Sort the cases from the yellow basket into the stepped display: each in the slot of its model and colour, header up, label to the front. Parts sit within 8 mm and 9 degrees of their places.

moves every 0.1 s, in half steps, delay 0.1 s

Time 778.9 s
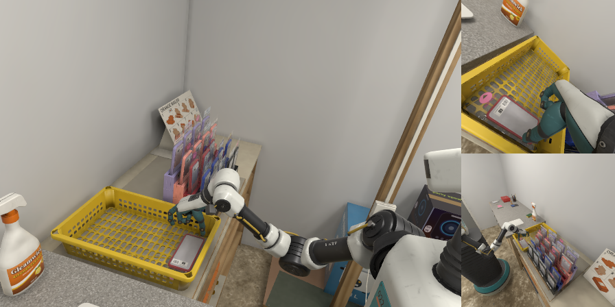C528 R488675441501600505402500518062t515494624i521542564m504600626r490538559l479538554e574672418

R500572492
R503564500
R503548500
R504536496
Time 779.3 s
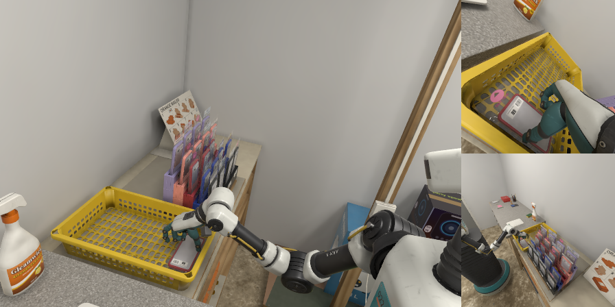C528 R486689438501600507401500516062t515494624i521542564m504600626r490538559l479538554e577677411

R507524496
R507516496
R503508497
R494502500
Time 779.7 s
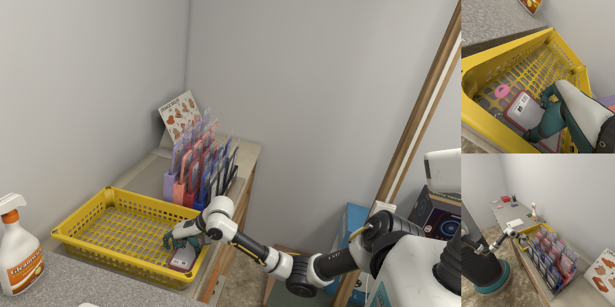C528 R487695438501600507401500515062t515494624i521542564m504600626r490538559l479538554e580679410

R486498502t500499500
R483496502
R483496502
R484496501t500502501
